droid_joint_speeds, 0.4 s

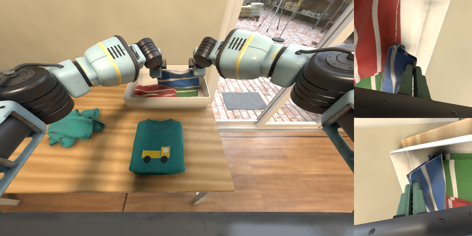R joints 130 11 -109 57 67 -47 -29, 799 -93 939, 74 5 -67, -67 -1 -74, 3. L joints 122 13 -92 59 54 -56 -33, 792 89 936, 74 -4 -68, 68 0 74, 5. Torso joints 351. Base. Head 0 50. Camera 210 0 1247, 64 0 -77, 0 -100 0

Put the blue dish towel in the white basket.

[-0.03, 0.07, 0.03, 0.17, 0.13, -0.16, -0.03, 1.00, -0.05, 0.08, 0.02, 0.19, 0.13, -0.18, 0.00, 1.00, 0.000, 0.000, 0.000, 0.000, 0.00, 0.00]
